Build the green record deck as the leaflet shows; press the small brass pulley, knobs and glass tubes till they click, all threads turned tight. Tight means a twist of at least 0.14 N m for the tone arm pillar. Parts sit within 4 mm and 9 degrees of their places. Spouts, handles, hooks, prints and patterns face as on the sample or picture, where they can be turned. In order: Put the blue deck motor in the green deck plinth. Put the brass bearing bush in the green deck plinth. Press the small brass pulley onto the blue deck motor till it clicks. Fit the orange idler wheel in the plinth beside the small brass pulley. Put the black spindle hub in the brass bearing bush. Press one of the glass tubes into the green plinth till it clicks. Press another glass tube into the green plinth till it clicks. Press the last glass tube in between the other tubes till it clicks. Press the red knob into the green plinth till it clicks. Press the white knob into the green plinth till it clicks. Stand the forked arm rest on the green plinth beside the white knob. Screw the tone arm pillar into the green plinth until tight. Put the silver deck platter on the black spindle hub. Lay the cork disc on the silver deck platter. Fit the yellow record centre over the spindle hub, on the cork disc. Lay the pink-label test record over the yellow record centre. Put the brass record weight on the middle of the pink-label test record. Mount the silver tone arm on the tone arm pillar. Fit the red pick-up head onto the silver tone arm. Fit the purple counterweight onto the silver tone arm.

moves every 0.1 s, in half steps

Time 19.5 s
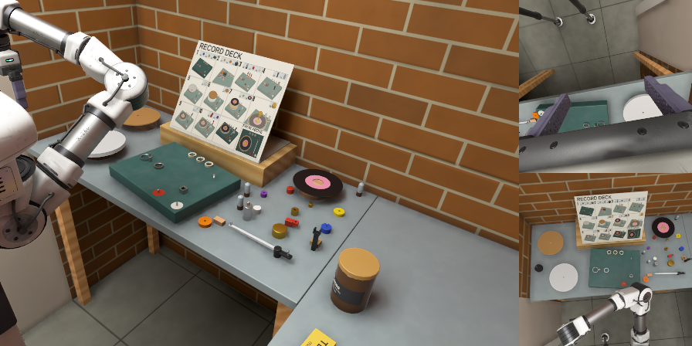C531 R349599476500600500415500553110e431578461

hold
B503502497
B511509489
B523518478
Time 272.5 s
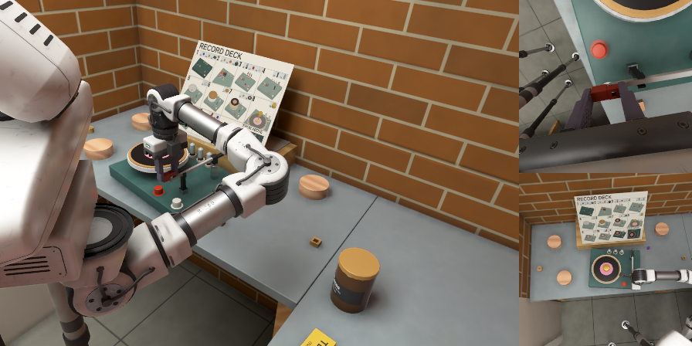C531 R446647476499600499565501576038e513604416

hold
R501502502500500500540
R501502502500500500540
R501502502500500500540
R501502502500500500540
R500502500500500500540
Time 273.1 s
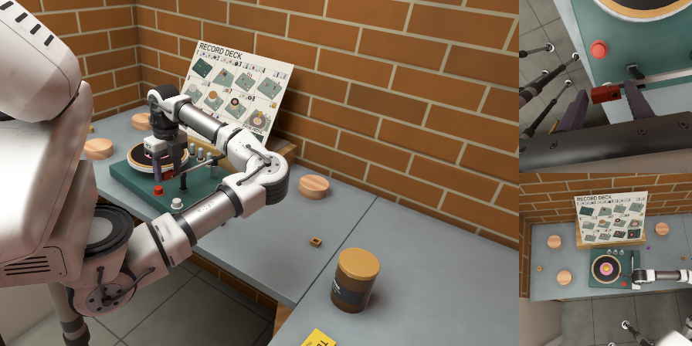C531 R446647476499600499565501576061e513605416

R500500500500500500540
R500500500500500500533
hold
hold
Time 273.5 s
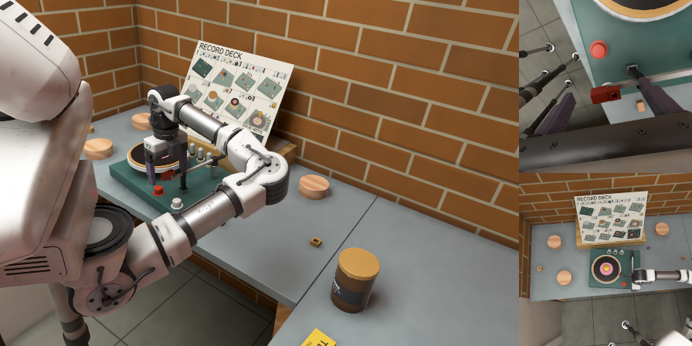C531 R446647476499600499565501576102e513605416

hold
hold
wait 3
R501476502
R505456506498500501500
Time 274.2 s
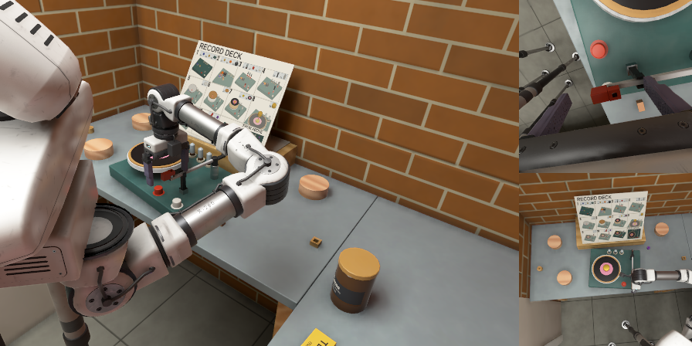C531 R447646476499600499565501576108e513604416

R526468533489500509500e493486503
R549498558481500515500e490500513
R556514563480502516500e489514519
R543516547484502513500
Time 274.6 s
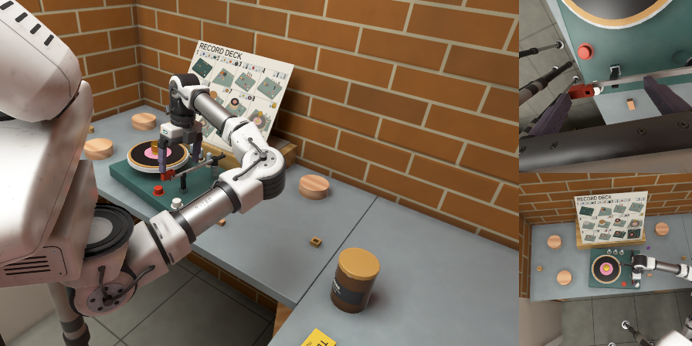C531 R454642485491599489565514575108e511603418

R521516526
R509518511
R501518502
R500516500503500497500
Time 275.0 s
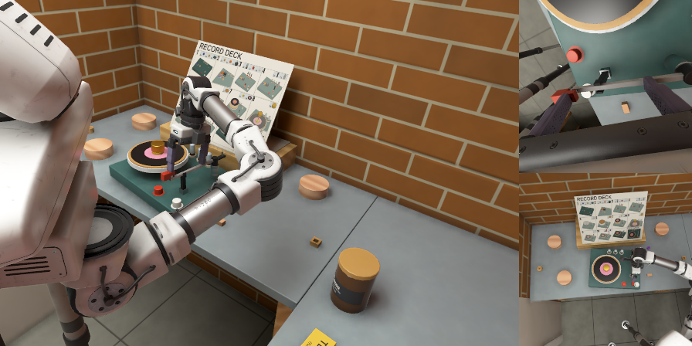C531 R457645489488598486565518574108e510606420

R500520500
R500522500502500499500
R502526499502500499500
R502528499503500497500
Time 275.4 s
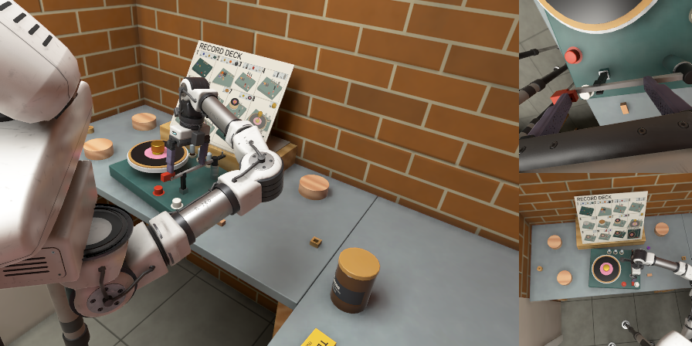C531 R457646489490599489565515574108e511605420

R502530499502500496500
R500532500502500496500
R501534502502500496500
R501536502502500496500
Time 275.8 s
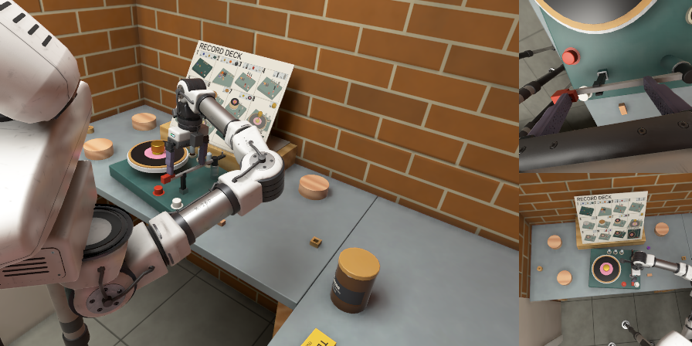C531 R457646489493599492566511575108e511605419

R503536500502500496500
R503538500503500497500
hold
R501538502500500497500
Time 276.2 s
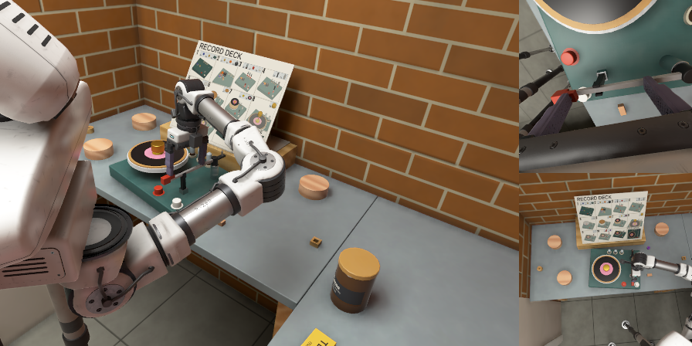C531 R457647488493600494566509575107e511605418

hold
hold
R503528500
R501518502
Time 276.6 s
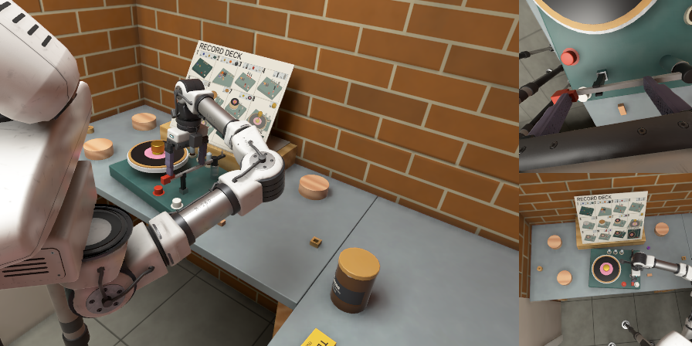C531 R457647488494600494566509575107e511604419

R500508500500500500500
R501498502
R510482502502504499500
R521472506502510499500
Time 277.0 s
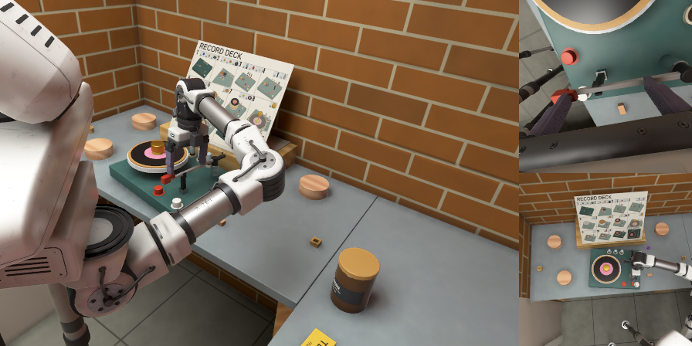C531 R458645489494600493566509574108e511604418

R544486513502522499500
R566512521502534496500
R580528526502540496500
R580528526502540496460
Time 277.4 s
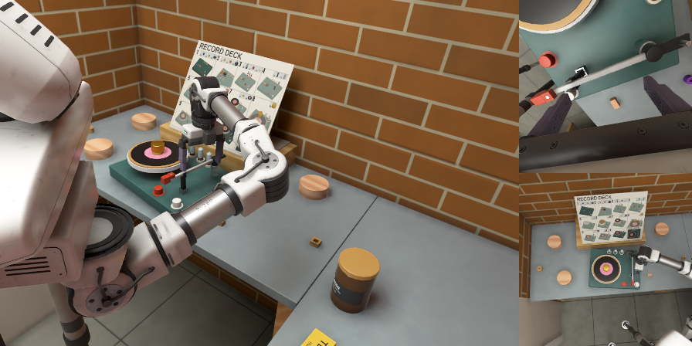C531 R469646492494600496580507559108e513603415

R580528523500540497460
R579530524500540497460
R579532524502540496500
R580530526502540496460
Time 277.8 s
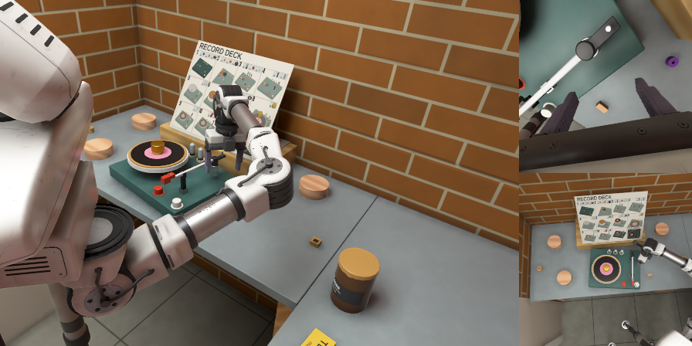C531 R485652497495600497594505534078e515605413

R581528524502540496460
R581528524502540496462
R580530523502538496500
R579530524502538496500
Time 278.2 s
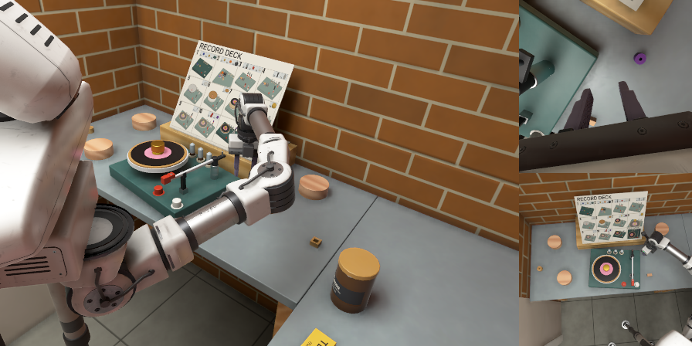C531 R502657502497600499600503507032e516608413

R577538525502538496500
R573544523500538497500
R551552515500526497500
R528552509500514497500
